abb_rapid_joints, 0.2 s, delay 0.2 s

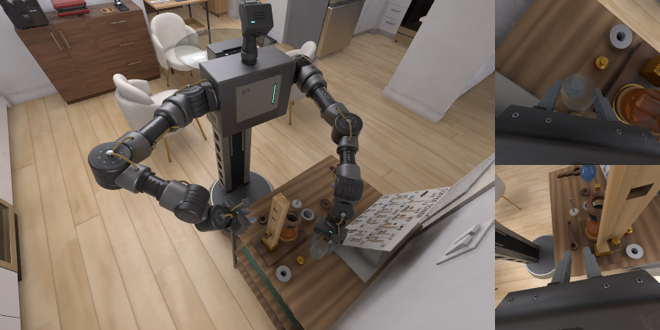R joints 102 59 -114 107 -40 32 -126, 486 -250 212, -5 70 -71, 100 8 1, 24. L joints 83 -5 -108 43 -48 12 -98, 683 -39 70, 20 -37 -91, -88 -47 0, 57. Torso joints 717. Base. Camera 795 -466 953, -54 34 -77, 52 86 2
T_ROB_R: MoveAbsJ [101.9,58.6,-114.4,107.2,-40.1,32.1,-126.4], vmax, fine, tool0;
T_ROB_R: g_MoveTo 23.8;
T_ROB_L: MoveAbsJ [82.7,-4.7,-108.3,42.8,-47.8,12.0,-97.7], vmax, fine, tool0;
T_ROB_L: g_MoveTo 57.5;
Set_torso [716.8];
Set_base [0.0,0.0,0.0];

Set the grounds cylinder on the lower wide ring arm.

T_ROB_R: MoveAbsJ [101.9,58.7,-114.4,107.2,-40.1,32.1,-126.5], vmax, fine, tool0;
T_ROB_L: MoveAbsJ [90.4,-2.0,-104.6,50.6,-53.3,12.4,-94.6], vmax, fine, tool0;
T_ROB_L: g_MoveTo 50.9;
